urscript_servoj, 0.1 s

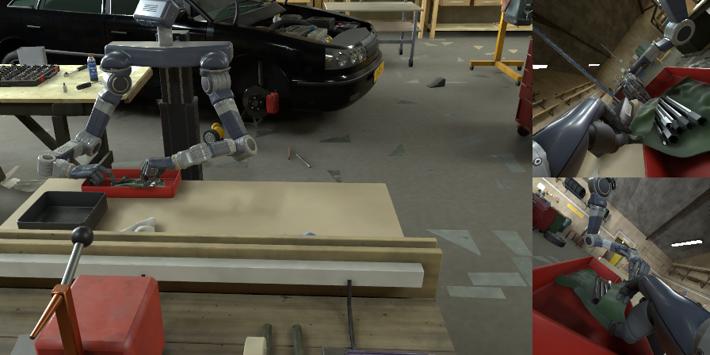R joints 59 34 -53 70 102 -100 -91, 432 -183 857, 0 62 -79, 0 79 62, 40, tips 15 19 125, 24 74 126, 6 75 125, -10 40 67, -21 39 59. L joints 40 34 -62 87 93 -62 -76, 480 -18 901, 21 -56 -80, 0 82 -57, 0, tips 16 -38 125, 26 -47 124, 6 -44 124, -10 -43 56, -22 -42 51. Torso joints 559. Base. Camera 2220 527 1744, -90 -5 -43, -5 100 -1
servoj([1.0284, 0.5966, -0.9236, 1.2173, 1.7747, -1.7534, -1.5912]) # right
rq_move(149) # right
set_thumb([0.015, 0.019, 0.125]) # right
set_index([0.024, 0.074, 0.126]) # right
set_middle([0.006, 0.075, 0.125]) # right
set_ring([-0.010, 0.040, 0.067]) # right
set_little([-0.021, 0.039, 0.059]) # right
servoj([0.6894, 0.5959, -1.0873, 1.5151, 1.6198, -1.0752, -1.3188]) # left
rq_move(255) # left
set_thumb([0.016, -0.038, 0.125]) # left
set_index([0.026, -0.047, 0.124]) # left
set_middle([0.006, -0.044, 0.124]) # left
set_ring([-0.010, -0.043, 0.056]) # left
set_little([-0.022, -0.042, 0.051]) # left
set_torso([0.559])
set_base([0.000, 0.000, 0.0000])

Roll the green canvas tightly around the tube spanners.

servoj([1.0355, 0.5921, -0.9244, 1.2250, 1.7722, -1.7574, -1.5886]) # right
rq_move(148) # right
set_ring([-0.011, 0.040, 0.066]) # right
rq_move(254) # left
set_thumb([0.018, -0.067, 0.113]) # left
set_index([0.019, -0.036, 0.119]) # left
set_middle([0.004, -0.035, 0.117]) # left
set_base([0.000, 0.000, 0.0001])
